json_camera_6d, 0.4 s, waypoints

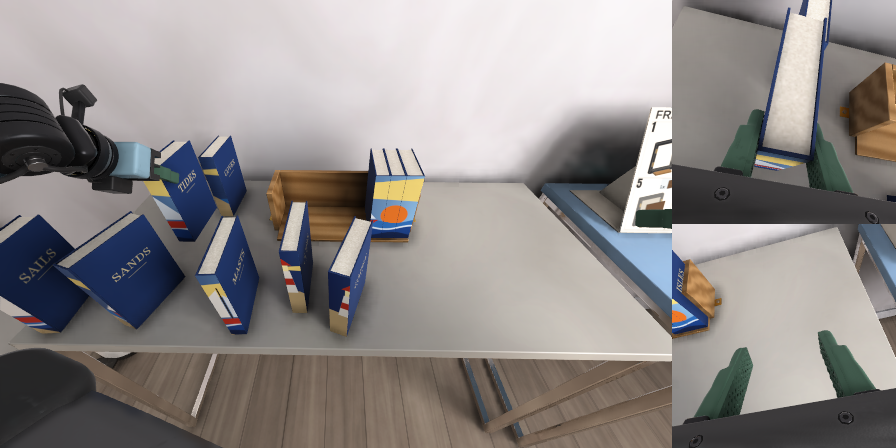R 406 -6 295, 2 -3 100, 100 1 -2, 60. L -332 -89 475, 3 4 100, 100 2 -4, 36. Base. Head 17 42. Camera 460, 0 -74 -67
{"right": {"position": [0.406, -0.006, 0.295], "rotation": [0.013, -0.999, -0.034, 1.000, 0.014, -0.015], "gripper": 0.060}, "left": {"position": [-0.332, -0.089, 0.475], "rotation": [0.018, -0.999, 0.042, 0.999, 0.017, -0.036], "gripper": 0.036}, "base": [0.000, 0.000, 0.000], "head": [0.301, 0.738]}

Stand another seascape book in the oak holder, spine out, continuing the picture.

{"right": {"position": [0.406, -0.006, 0.295], "rotation": [0.013, -0.999, -0.034, 1.000, 0.014, -0.015], "gripper": 0.060}, "left": {"position": [-0.198, -0.148, 0.417], "rotation": [-0.019, -0.999, 0.027, 0.998, -0.021, -0.063], "gripper": 0.025}, "base": [0.000, 0.000, 0.000], "head": [0.301, 0.738]}
